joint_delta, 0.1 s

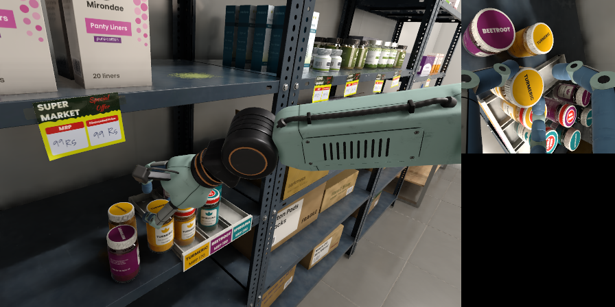R joints -35 -8 103 -29 28 87, 516 262 999, 68 29 -67, 65 -66 37, 48, tips 0 -34 147, 23 13 145, -30 18 146. Torso joints 19. Base. Camera 104 416 1295, 72 -57 -40, -59 -80 8

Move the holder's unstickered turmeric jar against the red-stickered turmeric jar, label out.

R546537454642480326485t500506498i500500500m506492498 B500500500
